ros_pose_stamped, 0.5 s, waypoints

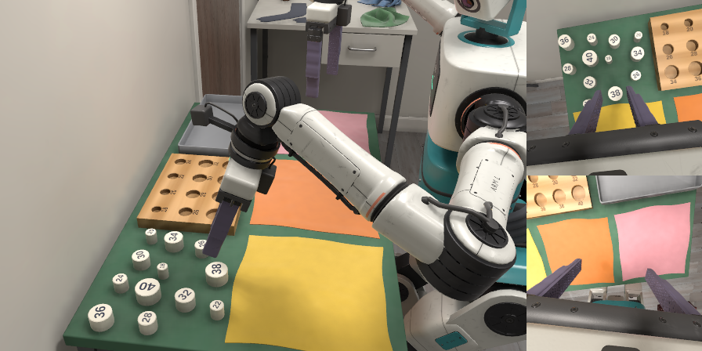R 373 20 1055, -1 1 -100, -11 -99 -1, 128. L 453 452 946, 33 6 -94, 17 -99 0, 49. Base. Camera 200 1015 1468, 25 -80 -55, -95 -30 0
right_pose: {position: {x: 0.3732, y: 0.0195, z: 1.0548}, orientation: {x: -0.998, y: 0.057, z: 0.004, w: 0.005}}
right_gripper: {position: 0.1280}
left_pose: {position: {x: 0.4528, y: 0.4525, z: 0.9462}, orientation: {x: -0.982, y: -0.085, z: -0.171, w: 0.015}}
left_gripper: {position: 0.0485}
base: {forward: 0.0000, left: 0.0000, turn_left: 0.000}

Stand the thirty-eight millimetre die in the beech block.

right_pose: {position: {x: 0.3818, y: -0.0352, z: 1.0429}, orientation: {x: -0.982, y: 0.191, z: 0.010, w: 0.008}}
right_gripper: {position: 0.0500}
left_pose: {position: {x: 0.4529, y: 0.4547, z: 0.9376}, orientation: {x: -0.982, y: -0.084, z: -0.171, w: 0.015}}
left_gripper: {position: 0.0484}
